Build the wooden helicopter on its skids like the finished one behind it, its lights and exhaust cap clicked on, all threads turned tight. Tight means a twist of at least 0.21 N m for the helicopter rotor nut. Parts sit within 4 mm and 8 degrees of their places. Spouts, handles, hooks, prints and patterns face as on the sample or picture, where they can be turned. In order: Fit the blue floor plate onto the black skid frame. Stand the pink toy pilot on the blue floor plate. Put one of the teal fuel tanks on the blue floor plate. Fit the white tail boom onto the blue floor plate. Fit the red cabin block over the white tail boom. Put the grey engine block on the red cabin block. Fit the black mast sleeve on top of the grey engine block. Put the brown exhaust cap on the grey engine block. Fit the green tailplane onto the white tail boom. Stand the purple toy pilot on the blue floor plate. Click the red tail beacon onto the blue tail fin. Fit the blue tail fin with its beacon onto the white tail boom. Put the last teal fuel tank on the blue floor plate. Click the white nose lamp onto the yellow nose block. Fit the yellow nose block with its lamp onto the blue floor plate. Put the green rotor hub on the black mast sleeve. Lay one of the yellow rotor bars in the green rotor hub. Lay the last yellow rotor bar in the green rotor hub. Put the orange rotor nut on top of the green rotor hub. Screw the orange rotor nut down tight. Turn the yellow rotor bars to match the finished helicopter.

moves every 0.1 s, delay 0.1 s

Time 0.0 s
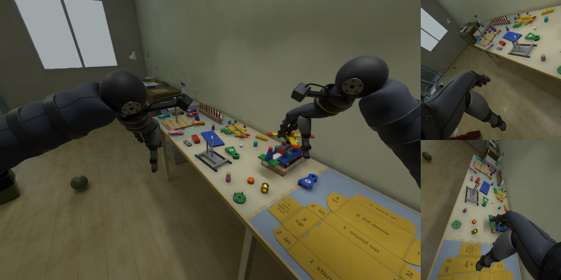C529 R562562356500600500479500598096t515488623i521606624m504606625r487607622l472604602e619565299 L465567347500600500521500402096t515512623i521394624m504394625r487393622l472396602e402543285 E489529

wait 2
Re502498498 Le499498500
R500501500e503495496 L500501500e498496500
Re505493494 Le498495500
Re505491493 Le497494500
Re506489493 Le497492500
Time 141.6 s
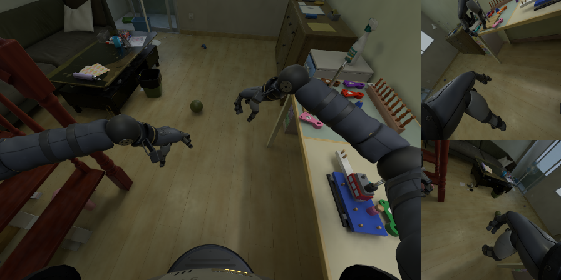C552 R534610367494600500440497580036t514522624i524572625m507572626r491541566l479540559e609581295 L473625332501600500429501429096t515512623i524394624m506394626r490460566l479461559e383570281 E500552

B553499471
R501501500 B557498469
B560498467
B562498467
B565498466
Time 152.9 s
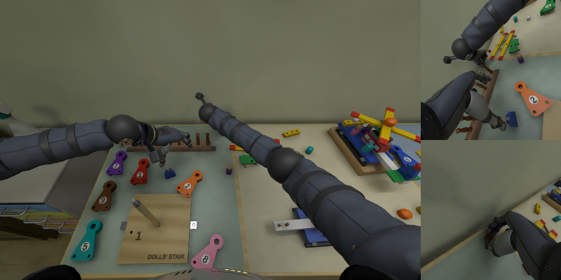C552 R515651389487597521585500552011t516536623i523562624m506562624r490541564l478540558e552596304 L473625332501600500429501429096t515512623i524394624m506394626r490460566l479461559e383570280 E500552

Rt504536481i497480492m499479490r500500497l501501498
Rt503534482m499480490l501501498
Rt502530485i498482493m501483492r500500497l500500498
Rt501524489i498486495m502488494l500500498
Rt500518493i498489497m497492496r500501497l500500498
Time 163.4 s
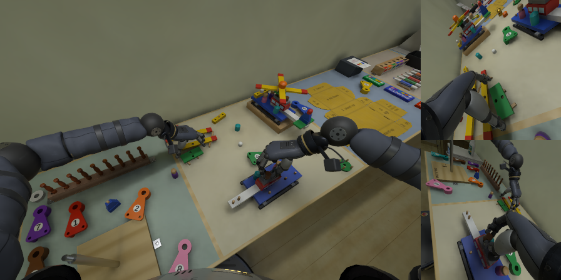C552 R550624313491598481405497532013t515533625i524562626m507561626r490541562l479540556e635575263 L482644350501600501417501445096t515512623i524394624m506394626r490460566l479461559e397579293 E500552

R500506500r500500501
R500506500t501505499
R500506500t501506498i500497499m500498499r499500500
R500506499t501508498i500496499r499500498l500500498
Rt501507498r500500497
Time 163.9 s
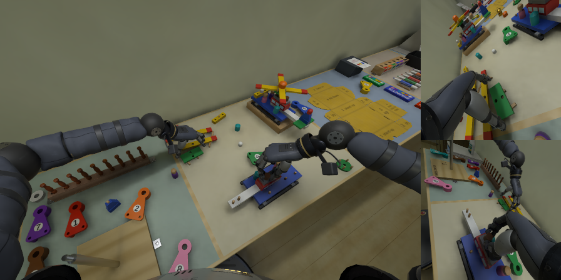C552 R550627313491598482405497532013t515533624i523562625m507560625r490541562l479540556e635576262 L482644350501600501417501445096t515512623i524394624m506394626r490460566l479461559e397579293 E500552

Rt501508498i499495499m500497499l501501498
Rr500501497l501501498
Rl500501498
R500500500t501507498r500501498
Rt501506499
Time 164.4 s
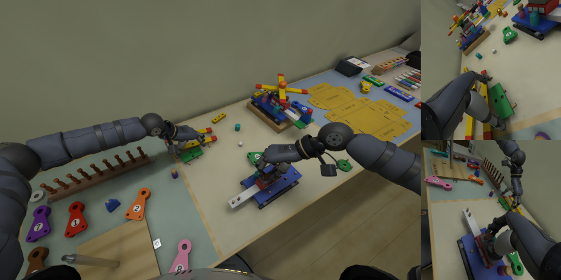C552 R550628313491598482405497532012t515534624i524562626m507560625r490542558l478541553e635576262 L482644350501600501417501445096t515512623i524394624m506394626r490460566l479461559e397579293 E500552

Rt501505499i499496499m500498500
Rm500499500l501500501
Rt501504499i500497499r500500501
Rr500500502l501499502
hold
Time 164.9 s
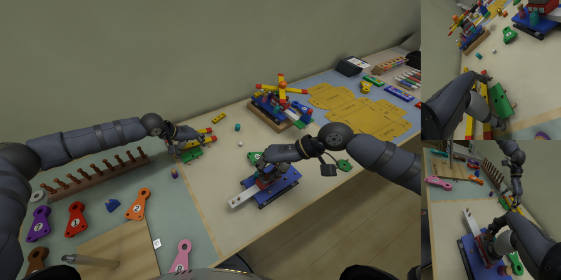C552 R550628313491598482405497532013t515533624i524562626m507560626r490542558l479541553e635576262 L482644350501600501417501445096t515512623i524394624m506394626r490460566l479461559e397579293 E500552

Rt501503499i499498499r500499502l500499502
Rt501502500m500499500r500499502
Ri499499500l500500502
Rt501504499i500498499r500500502
Rt500503499i500498500
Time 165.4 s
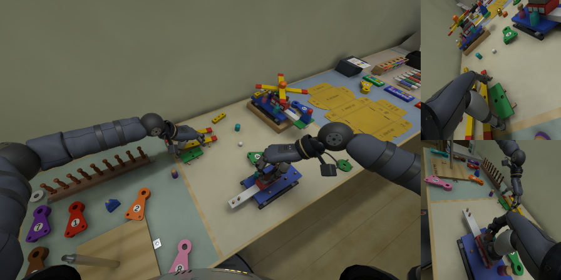C552 R550628313491598482405497532014t515532625i523562625m507560626r490541561l479540556e635576262 L482644350501600501417501445096t515512623i524394624m506394626r490460566l479461559e397579293 E500552

Rm500500499
Rt500502500i500499500
Rl500499501
Rr500499501
Rt501502499
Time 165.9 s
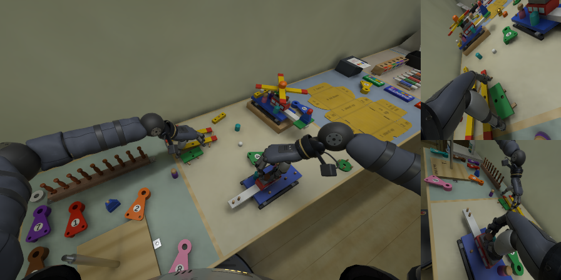C552 R550628313491598482405497532014t515533625i524562626m507561625r491541562l478540557e635576262 L482644350501600501417501445096t515512623i524394624m506394626r490460566l479461559e397579293 E500552

hold
Rr499500501l501500501
Rt500503499i499498499
Rt500505499i499497499m500498500r500501499l500500499
Rt501507498i499496498m499497499r500501497l500500498
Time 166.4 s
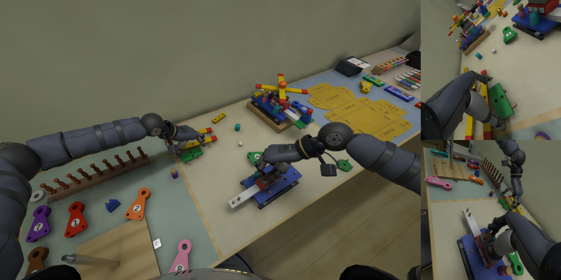C552 R550628313491598482405497532014t515533624i524562625m507561625r490540564l479539558e635576262 L482644350501600501417501445096t515512623i524394624m506394626r490460566l479461559e397579293 E500552

Rt501508498i499495499m499496499
Rr500500497l501501498
Rt501508498m500497499r500500497l501501498
Rt501505499i500497499m500498500r500500499 L500502499
Rt500501500i500499500m500499500r500500501l500499501 L502508497499500501500
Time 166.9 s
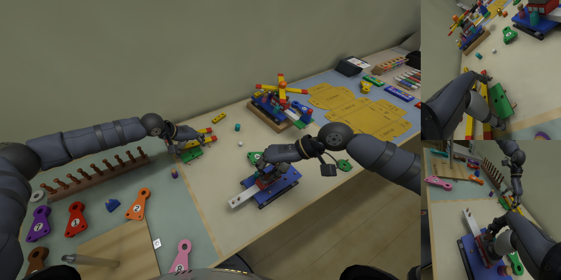C552 R550628313491598482405497532012t515534624i523562626m506560625r490541560l479540555e635576262 L482644350501600501417501445096t515512623i524394624m506394626r490460566l479461559e397579293 E500552

Rt500499500i500501500m500501500 L502514495
Rt500498500i500503500m500503500 L502515497
Rt500497500i500504500m500504500 L501511499
Rt500496500i500504500m500504500 L500506499
Ri500502500m500503500r500500502l500500502
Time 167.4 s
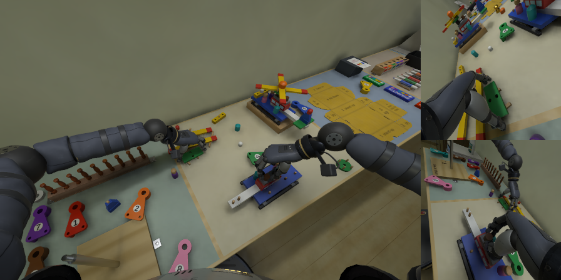C552 R550628313491598482405497532019t515531624i524565626m506563626r490541561l479539556e635576262 L483650349500600500417500445096t515512623i524394624m506394626r490460566l479461559e399582293 E500552

Rm500502500
Rt500499500r500499503 Lt500492501i500508501m500505499
Rt500499500r500500502l501500502 Lm500505499
Rr500500502 Lt500493501i500506501m500505500
Rr500500502 Lt500497501i500501501m500501501
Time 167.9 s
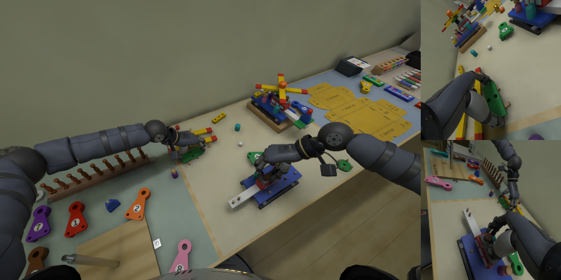C552 R550628313491598482405497532024t515528624i524567626m506566626r490541564l479539559e635576262 L483651348500600500417500445091t515506624i524401625m506399625r490460566l479461559e399582292 E500552

Rl500500501 Lt500489502i499505501m500505501r500499498l500500499
Lt501482503i499509502m500508501r500500497l501500497
R500499500501500500500 Lt501474501i499514502m500512500
R499496500503500499500 Lt501470501i499516502m500514500r500500497
R499493499506500497500 Lt501469500i499517502m500515500r500500497l500500498
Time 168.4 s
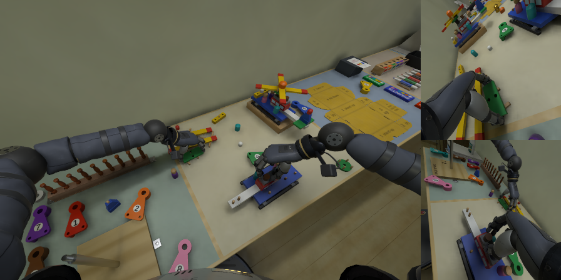C552 R550627313492598484405497532024t515528624i524566626m506566626r490540566l479539560e635576262 L483651349500600500417500445086t515502625i524401626m506401626r490460563l479461557e399582293 E500552

R498490499509500495500e504490498 Lt501470500m500514500l500500498
R498489498510500495500 Lt501471500i499516502r500500497l500500498
R498490499508500495500 Ll501499498
R499493499506500497500 Lr500499497l500499498
R499497500503500499500 Lt501472501i499515502m500513500l500499498
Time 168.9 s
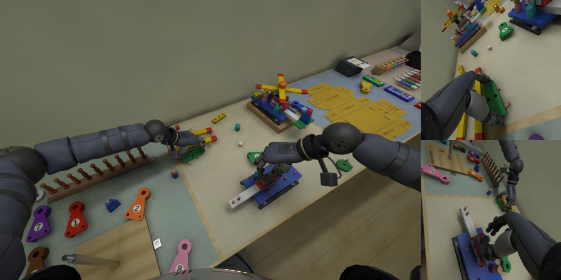C552 R550623313499600498405500532024t515527624i524566626m506566626r490540566l479539560e636573261 L483651349500600500417500445086t515502625i524401626m506401626r491460559l479460554e399582293 E500552

hold
R500500500 Lt501474501r499499499l500499498
Rt500505500i500494500m500495500
Lt502472501m499513500r499499499
Rt500505500i500494500m500494500
Rt500505500i500494500m500494500
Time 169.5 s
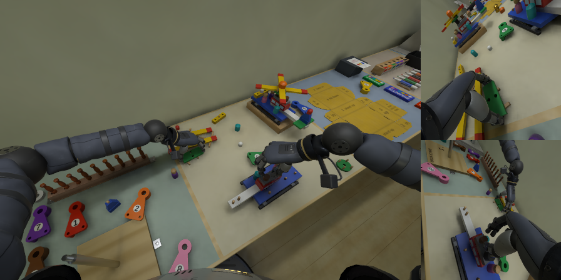C552 R550622313500600500405500532017t515531624i524562626m506562626r490540566l479539560e637572261 L483651349500600500417500445086t515503625i524401626m506401626r490458557l478459551e399582293 E500552

Rt500505500 Lr500498499
Rt500503500i500498500m500499500
Rt501511496i499493497m500494497r500500499l500500499
Rt500501500i500499500m500499500r499500500l501500500
R500501500l501500500
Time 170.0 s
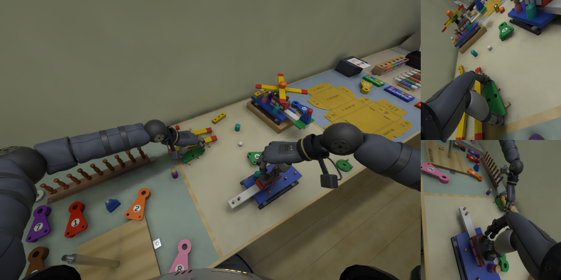C552 R550622313500600500405500532003t515538624i524556625m506556625r490540566l479539560e637572261 L483651349500600500417500445086t515503625i524401626m506401626r490457556l478459551e399582293 E500552

R500504500r500500501
R500506500i500501500
R500507500
R500508500
R500508499
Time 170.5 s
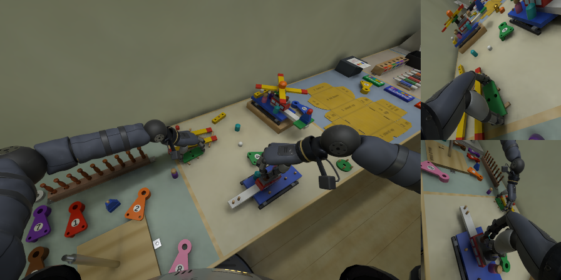C552 R550625314499600500405499532004t515537624i524556625m506556626r490540566l479539560e636573260 L483651349500600500417500445086t515503625i524401626m506401626r490457556l478459551e399582293 E500552

R500510499500500499500t500501500
R500513499
R500515499
Rt501501500
Lt500473501m500513500
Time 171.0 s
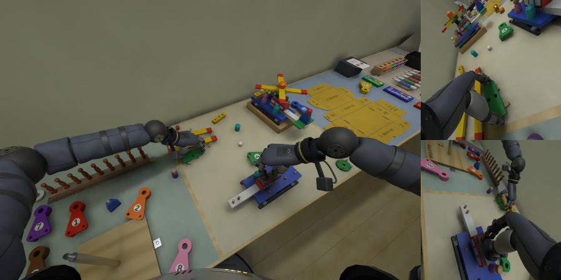C552 R550626314500600501405500532003t514537624i523555625m506556626r490540566l479539560e636574261 L483651349500600500417500445086t515503625i524401626m506401626r490457556l478459551e399583293 E500552

Rt502501500i501502501
Rm501500499
hold
hold
Rt503501501i500503501 L500501504
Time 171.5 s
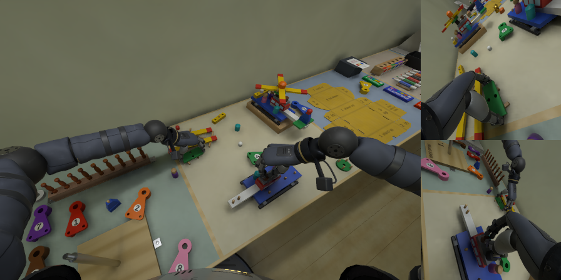C552 R550626314500600501405500532004t514537624i524555625m507556625r490540566l479539560e636574261 L483651349500600500417500445086t514503625i524401626m506401626r490457556l478459551e399583293 E500552

hold
hold
Rt503502500
Ri501503501m499500500
Ri501504501m499499500
R500515500t504501500
R500516500
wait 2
